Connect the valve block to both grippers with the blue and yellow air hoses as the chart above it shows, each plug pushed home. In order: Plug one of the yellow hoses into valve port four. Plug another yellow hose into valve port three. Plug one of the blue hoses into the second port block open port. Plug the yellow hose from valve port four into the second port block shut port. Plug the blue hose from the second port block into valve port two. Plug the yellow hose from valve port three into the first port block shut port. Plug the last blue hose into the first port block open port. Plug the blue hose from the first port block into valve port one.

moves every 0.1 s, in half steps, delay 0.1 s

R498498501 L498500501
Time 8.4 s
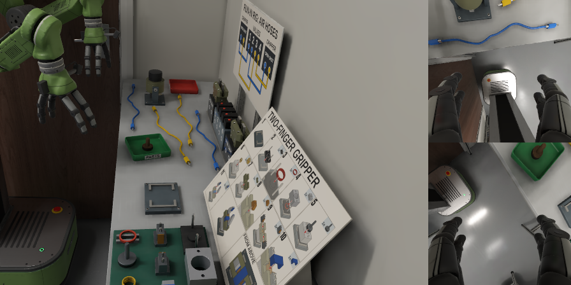C529 R413627486514599505589490456126t518426647i518574647m482574647r482426647e346599521 L407627596511599489498489401126t518574647i518426647m482426647r482574647e332596623

hold
hold
L498498501
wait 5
L498498501500498500500t500499500i500501500m500501500r500499500
L503498501497486499500t500494500i500506500m500506500r500494500
L508496503496472500500t500488500i500512500m500512500r500488500
L513496507493456499500t500489500i500511500m500512500r500488500
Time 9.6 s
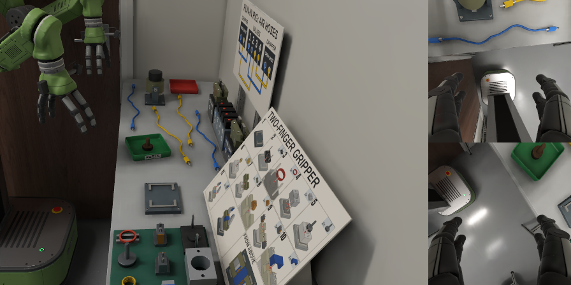C529 R413627486514599505589490456126t518426647i518574647m482574647r482426647e346599521 L408627596513598488508487401118t518567647i518433647m482433647r482567647e333597623

L515494508493444499500t500491500i500511500m500511500r500489500
L517494507491438500500t500494500i500511500m500511500r500489500
L519492506489438501500t500495500i500511500m500511500r500489500
L519492506488438499500t500495500i500511500m500511500r500489500
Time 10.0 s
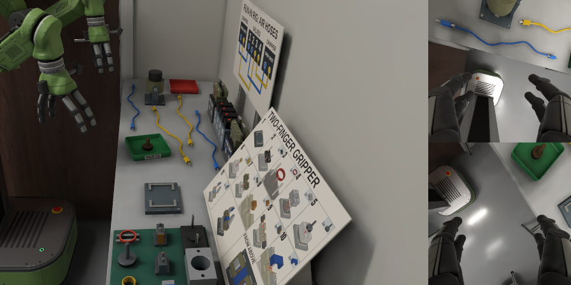C529 R413627486514599505589490456126t518426647i518574647m482574647r482426647e346599521 L412626597517598488548481414094t518557647i518447647m482447647r482553647e335600622

L518492509488438499500t500493500i500511497m500511497r500489497
L518492509488438499500t500492500i500511493m500511492r500489492
L517492507487438500500t500491500i500512487m500512487r500488487
L517492507486440498500t500491497i500512487m500512487r500488487e508508498
